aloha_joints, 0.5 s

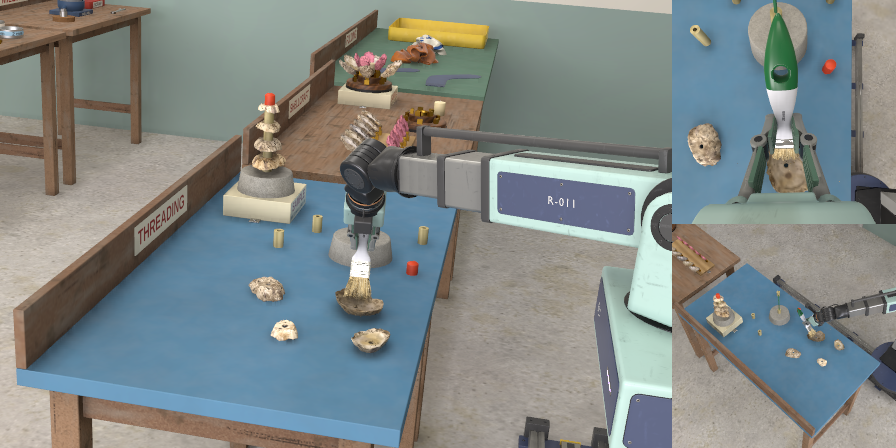R joints 36 81 71 71 -30 -58 -122, 545 -486 109, 7 -58 -81, -99 -12 0, 19. Torso joints 696. Base. Camera 300 1162 730, 17 -93 -33, -98 -20 7
[0.635, 1.417, 0.071, 0.071, -0.524, -1.018, -2.137, 0.19, 0.696, 0.000, 0.000, 0.000]

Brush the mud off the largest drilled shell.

[0.643, 1.420, 0.073, 0.073, -0.524, -1.015, -2.146, 0.00, 0.696, 0.000, 0.000, 0.000]
